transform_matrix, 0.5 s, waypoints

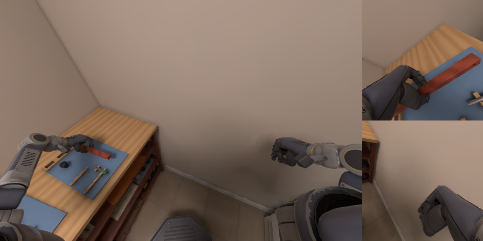R 304 -390 262, -1 0 -100, 100 1 -1, 0, tips 21 44 80, 17 48 124, 6 44 75, -10 40 66, -22 38 59. L 538 507 73, -1 0 -100, -92 40 1, 19, tips 15 -29 124, 24 -63 125, 6 -64 125, -10 -42 57, -22 -41 52. Base. Camera 113 -6 700, 70 -6 -72, -9 -100 0
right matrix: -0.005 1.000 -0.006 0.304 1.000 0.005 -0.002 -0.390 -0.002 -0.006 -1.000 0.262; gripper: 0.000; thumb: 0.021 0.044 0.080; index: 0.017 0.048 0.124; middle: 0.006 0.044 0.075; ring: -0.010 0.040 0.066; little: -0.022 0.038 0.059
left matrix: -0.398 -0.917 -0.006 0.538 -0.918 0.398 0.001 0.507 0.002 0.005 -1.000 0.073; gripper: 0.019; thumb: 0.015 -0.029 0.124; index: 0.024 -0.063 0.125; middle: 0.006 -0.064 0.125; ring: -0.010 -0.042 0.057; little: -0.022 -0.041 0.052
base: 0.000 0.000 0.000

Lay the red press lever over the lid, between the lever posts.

right matrix: -0.005 1.000 -0.005 0.304 1.000 0.005 -0.003 -0.390 -0.003 -0.005 -1.000 0.262; index: 0.017 0.047 0.125; middle: 0.006 0.044 0.074; ring: -0.010 0.040 0.067
left matrix: -0.397 -0.918 -0.007 0.538 -0.918 0.398 -0.001 0.508 0.004 0.006 -1.000 0.144; gripper: 0.004; thumb: 0.017 -0.046 0.119; index: 0.022 -0.055 0.123; middle: 0.006 -0.056 0.122; ring: -0.010 -0.043 0.056; little: -0.021 -0.042 0.051
